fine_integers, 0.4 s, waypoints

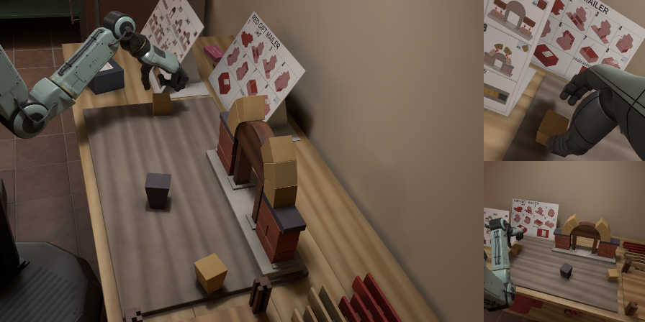R 258 524 125, -11 13 -99, 78 62 0, 73, tips 19 10 149, 31 102 150, 9 102 150, -13 48 80. Base. Camera 941 -586 926, -25 73 -64, 90 41 12
25808,52447,12495,-13011,-26882,-1103,7282,1941,1050,14862,3120,10236,14976,850,10248,15000,-1335,4814,7956,0,0,0

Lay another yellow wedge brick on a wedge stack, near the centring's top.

25800,52434,9074,-12979,-26803,-1084,7221,1941,1060,14863,3117,10255,14977,777,10221,14926,-1335,4792,7950,3,-1,-4
